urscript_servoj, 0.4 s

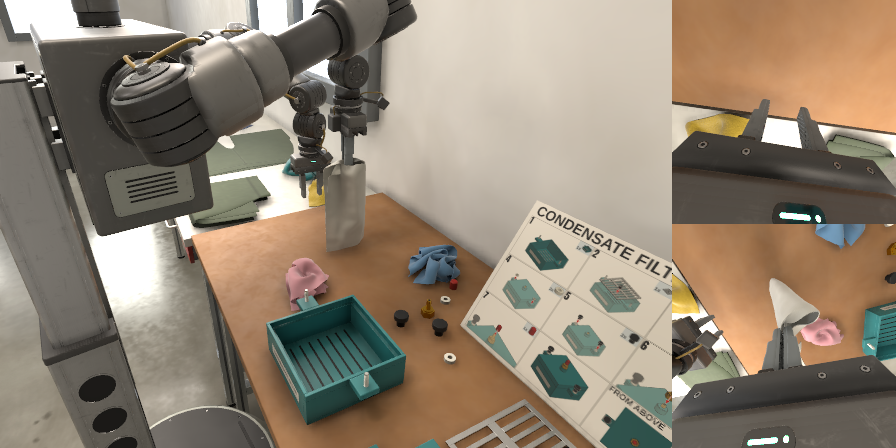R joints 109 -3 -110 84 -70 20 8, 524 4 1084, 0 1 -100, -18 -98 -1, 2. L joints 92 23 -121 89 -59 3 56, 545 221 907, -1 0 -100, -98 17 1, 40. Torso joints 830. Base. Camera -50 -816 1454, 48 73 -48, 83 -55 0
servoj([1.8965, -0.0468, -1.9258, 1.4747, -1.2252, 0.3564, 0.1341]) # right
rq_move(249) # right
servoj([1.6023, 0.4096, -2.1206, 1.5503, -1.0335, 0.0474, 0.9699]) # left
rq_move(163) # left
set_torso([0.830])
set_base([0.000, 0.000, 0.0000])

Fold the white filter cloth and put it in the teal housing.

servoj([2.0407, 0.0212, -1.9538, 1.6093, -1.1756, 0.4603, -0.0204]) # right
rq_move(255) # right
servoj([1.5983, 0.4079, -2.1217, 1.5462, -1.0309, 0.0458, 0.9681]) # left
set_torso([0.832])
set_base([0.000, 0.000, -0.0004])
